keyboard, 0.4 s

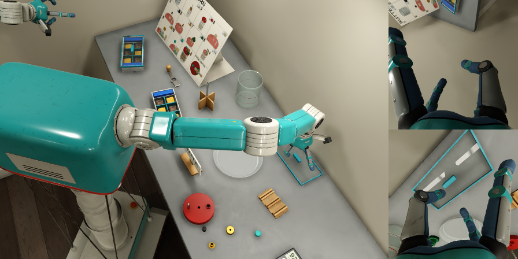R 381 1192 713, 0 100 1, -86 0 -52, 43, tips 0 -28 123, 93 0 111, 0 28 123, -95 0 110. L -532 942 1178, 32 57 75, -13 82 -57, 43, tips 0 28 123, 96 0 108, 0 -28 123, -93 0 111. Base. Camera 1272, 1 83 56, 100 -1 0

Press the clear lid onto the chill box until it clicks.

R> d2 f5 w2 e3 x1
